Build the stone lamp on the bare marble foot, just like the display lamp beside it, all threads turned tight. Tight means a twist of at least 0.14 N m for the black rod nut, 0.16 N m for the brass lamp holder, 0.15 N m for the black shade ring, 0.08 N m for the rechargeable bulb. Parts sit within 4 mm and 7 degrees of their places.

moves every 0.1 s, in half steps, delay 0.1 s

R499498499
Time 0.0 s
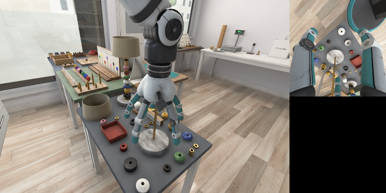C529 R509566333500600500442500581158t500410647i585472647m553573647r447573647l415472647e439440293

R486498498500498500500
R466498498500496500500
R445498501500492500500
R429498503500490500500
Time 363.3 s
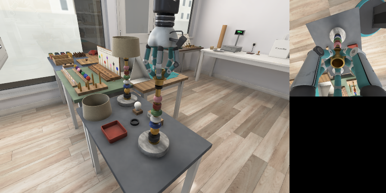C529 R514540370500600500426500568032t500476646i522492646m515518646r486519646l477494646e459408320

R500498497500606500500m491492495
R500498497500606500500
R500498497500606500500
R500498497500606500500
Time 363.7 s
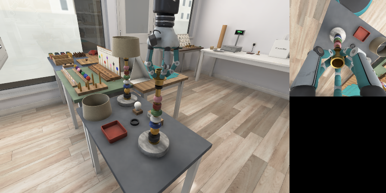C529 R514540370500600500497500600032t500476646i522492646m515519646r486519646l477494646e459408320

R498498496500606500500
R498498496500606500500
R500498497500606500500
R500498497500606500500
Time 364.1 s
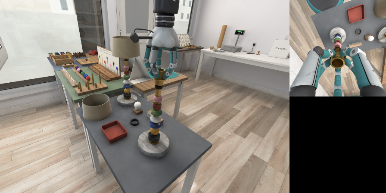C529 R514540370500600500562500578032t500476646i522492646m515519646r486519646l477494646e459408320

R498498496500606500500
R498498496501606499500
R500498497501606499500
R500498497501606501500
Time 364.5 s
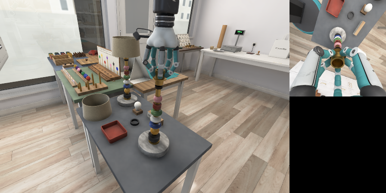C529 R514540370500600500599500510032t500476646i522492646m515519646r486519646l477494646e459408320

R500498497501606501500
R499498499500606500500
R499498499500606500500
R500498497500606500500
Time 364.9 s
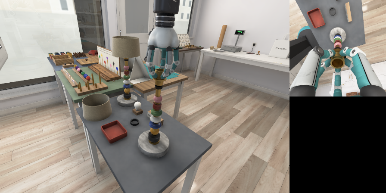C529 R514540370500600500577500436032t500476646i522492646m515519646r486520646l477494646e460408320

R500498497500606500500t500507497i489505495l513502494
R500498497501606499500
R500498497501606499500
R499498499500606500500
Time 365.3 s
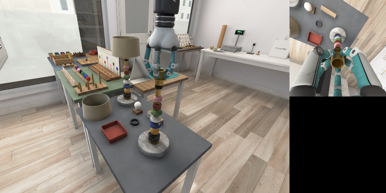C529 R514540370500600500507500400032t500476646i522492646m515519646r486520646l477494646e460408320

R499498499500606500500
R500498497500586500500
R500498497500544500500
hold
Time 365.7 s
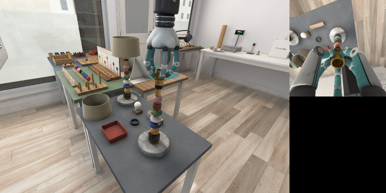C529 R514540370500600500443500418032t500476646i522493646m515519646r486520646l477494646e460408320

R499498499500502500500
hold
hold
R500498497501496499500t500504498i494503497m495495497r504494497l507501497
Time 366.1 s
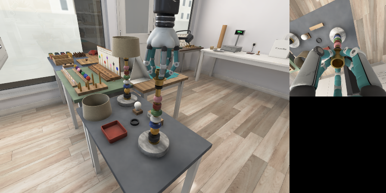C529 R514540370500600500441500419032t500476646i522493646m515519646r486520646l477494646e460408320

Rt500501500i499500500m500499500r500499500l501500500
R499498499500496500500t500499500i501500500m501500500r500501500l499500500
R499500499500492500500m501500500
R500500497500482500500t500499500i501499500m500501500r500501500l499500500
